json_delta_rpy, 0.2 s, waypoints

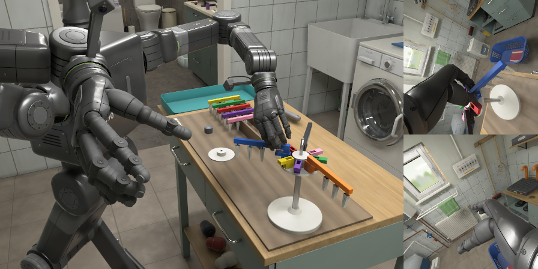R 421 -377 507, 91 4 -42, 8 -99 8, 96, tips 15 -12 123, 21 106 124, 4 106 125, -13 107 122, -28 104 102. L 418 170 231, 41 -5 -91, -11 99 -10, 8, tips 15 -34 125, 21 -56 126, 5 -57 125, -13 -48 121, -28 -52 109. Base. Camera 617 -690 724, -38 80 -47, 91 41 -3

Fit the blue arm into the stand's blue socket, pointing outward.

{"right": {"position": {"x": 0.0, "y": -0.1, "z": -0.1}, "rotation": {"roll": 0.0, "pitch": -0.1, "yaw": 0.0}}, "left": {"position": {"x": -0.1, "y": -0.1, "z": -7.6}, "grip": 0.00, "thumb": {"thumb_x": 2.9, "thumb_y": -12.2, "thumb_z": -3.4}, "index": {"index_x": -0.6, "index_y": 9.5, "index_z": -3.1}, "middle": {"middle_x": 0.1, "middle_y": 3.7, "middle_z": -1.6}, "ring": {"ring_x": 0.0, "ring_y": -0.2, "ring_z": 0.2}, "little": {"little_x": 0.2, "little_y": -0.6, "little_z": 0.0}}}
